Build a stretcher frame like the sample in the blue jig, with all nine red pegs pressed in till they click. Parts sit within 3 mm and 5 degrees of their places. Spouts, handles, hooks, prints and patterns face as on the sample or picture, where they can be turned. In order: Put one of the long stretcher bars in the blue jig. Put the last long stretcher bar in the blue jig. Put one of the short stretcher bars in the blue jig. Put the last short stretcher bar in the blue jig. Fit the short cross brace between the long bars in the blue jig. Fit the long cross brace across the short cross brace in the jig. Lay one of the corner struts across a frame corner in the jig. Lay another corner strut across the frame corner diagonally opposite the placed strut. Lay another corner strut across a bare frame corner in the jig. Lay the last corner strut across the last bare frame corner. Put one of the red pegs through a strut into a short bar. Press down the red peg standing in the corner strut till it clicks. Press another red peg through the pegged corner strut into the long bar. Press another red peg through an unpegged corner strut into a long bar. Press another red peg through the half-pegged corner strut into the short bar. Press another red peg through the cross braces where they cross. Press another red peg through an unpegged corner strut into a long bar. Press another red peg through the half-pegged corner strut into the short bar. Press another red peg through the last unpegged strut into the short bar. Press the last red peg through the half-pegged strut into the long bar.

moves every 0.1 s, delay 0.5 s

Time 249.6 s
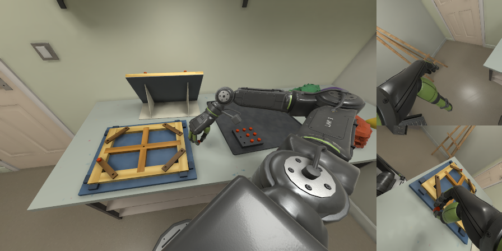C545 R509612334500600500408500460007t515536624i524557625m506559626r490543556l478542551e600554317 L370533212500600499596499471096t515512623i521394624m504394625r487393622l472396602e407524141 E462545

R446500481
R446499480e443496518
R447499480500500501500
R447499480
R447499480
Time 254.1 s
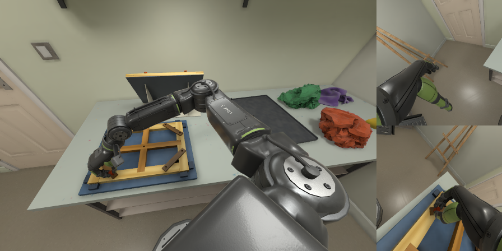C545 R424620302500600501408500460006t514536624i524555625m506558625r490543556l478542551e515558340 L370533212501600499596499471096t515512623i521394624m504394625r487393622l472396602e408523141 E462545

hold
hold
R503508501t502518494i499494498m499491497
R503505501t501506498i499498499m500497499
R503503501t500499500i500501500m500501500
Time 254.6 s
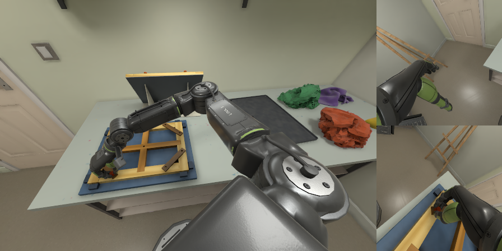C545 R424623302498600501408499460006t514536624i523555624m506558625r490543556l478542551e515560341 L370533212501600500596499471096t515512623i521394624m504394625r487393622l472396602e407524141 E462545

R503500501t500497500i500503500m500503500e499495500
R502494501t500495500i500505500m500505500e499494500
R503487501t500494500i500507500m500505500r500500503l501498502e502493501
R512482504t501496500i499507500m500504500r500499504l500499503e511490504
R523480509i500504501m499500500r500498507l501498505
R538486516i500501501r500499504l500499503
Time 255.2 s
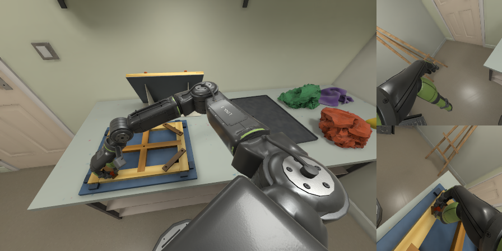C545 R425622302499600501408500460008t514535624i524556625m507560625r490543556l478542551e516559340 L370533212501600500596499471096t515512623i521394624m504394625r487393622l472396602e408523141 E462545

R548492521r500501503l501498503
R553497523i500499500r500500502l501499503
R553498523r500500502e556498502
R553499522e556496498
R553499522r500499501l500500501
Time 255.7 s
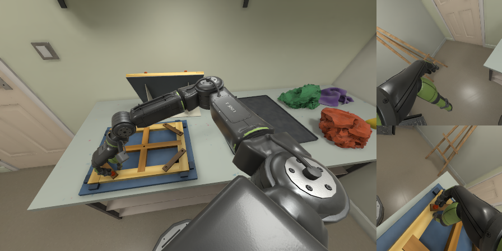C545 R430617304500600501408500460021t515529624i524565625m507566625r490541560l478540554e521555342 L370533212501600499596499471096t515512623i521394624m504394625r487393622l472396602e408523141 E462545

R553500523r500499501
R553500523
R553500523r500500501
R553499523
R552499523
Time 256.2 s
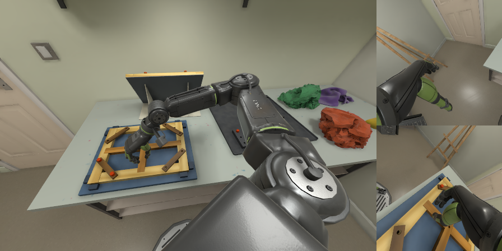C545 R456615315499600501408500460020t515529624i524564626m506564625r490541564l479539559e550554344 L370533212501600499596499471096t515512623i521394624m504394625r487393622l472396602e407524141 E462545

R552500523
R552500523
R552500523
R552500523
R552499523499500499500
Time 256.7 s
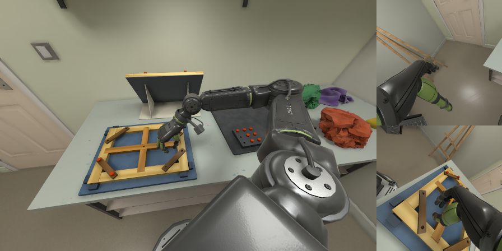C545 R484614328499600501408499460020t515529624i524564626m506564625r490540566l479539559e579555334 L370533212501600500596499471096t515512623i521394624m504394625r487393622l472396602e407524141 E462545

R552500523
R551500523
R551500523e512500484
R551500523e510502486 Le500500500
R552501523e507502490
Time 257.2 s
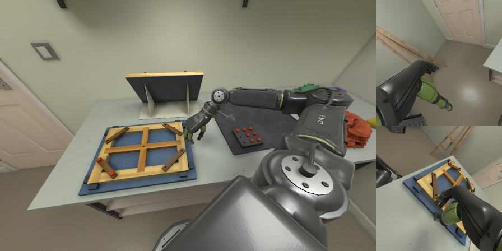C545 R511614340499600501408499460020t515529624i524564626m506564625r490540566l479539559e598555319 L370533212501600500596499471096t515512623i521394624m504394625r487393622l472396602e407524141 E462545

R550503523e504500494
R547508521
R542510519
R534510515
R525509511
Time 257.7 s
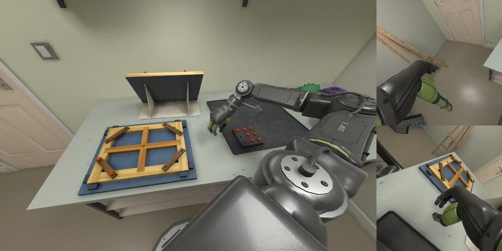C545 R539614352499600500408499460020t515529624i524564626m506564625r490540566l479539559e606554309 L370532212501600500596499471096t515512623i521394624m504394625r487393622l472396602e407523141 E462545

R517506508
R512504506
R508502504500500499500
R504501503
R501500501
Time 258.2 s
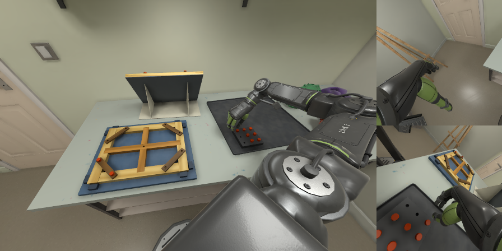C545 R563618363499600500408499460020t515529624i524564626m506564625r490540566l479539559e607554308 L370533212500600500596499471096t515512623i521394624m504394625r487393622l472396602e407524141 E462545

hold
hold
hold
hold
hold
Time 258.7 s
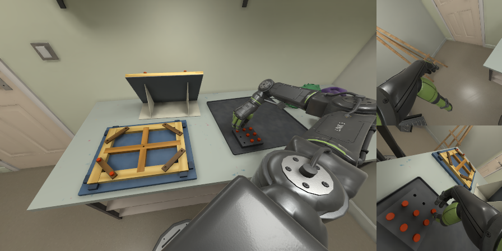C545 R569621366499600500408499460020t515529624i524564626m506564625r490540566l479539559e606554310 L370533212500600499596499471096t515512623i521394624m504394625r487393622l472396602e407524141 E462545

R498500501
hold
R498499500
hold
R499499500
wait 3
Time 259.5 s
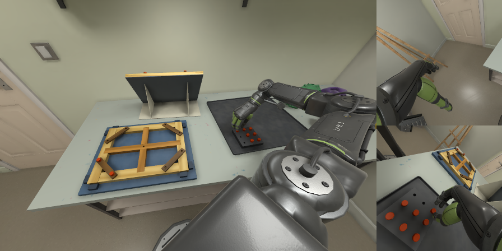C545 R569621366500600500408500460020t515529624i524564626m506564625r490540566l479539559e605554310 L370533212500600499596499471096t515512623i521394624m504394625r487393622l472396602e407523141 E462545

hold
R499502500
R499506501
R500511501
R500513500
R500510500
R499506500t500505500i500494500m500495500
hold
R499501500t500505500i500494500m500495500
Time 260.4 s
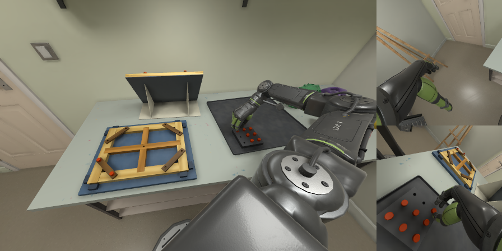C545 R569623367500600500408500460020t515529624i524564626m506564625r490540566l479539559e605554311 L370533212500600499596499471096t515512623i521394624m504394625r487393622l472396602e407524141 E462545

Rt500505500i500494500m500495500
Rt499500500i500494500m501500500
Rt500501499i500498499m500499499
Rt500507497i499497498m500497498r500500499
Rt502514496i499496498m499494498r500500497l501501498
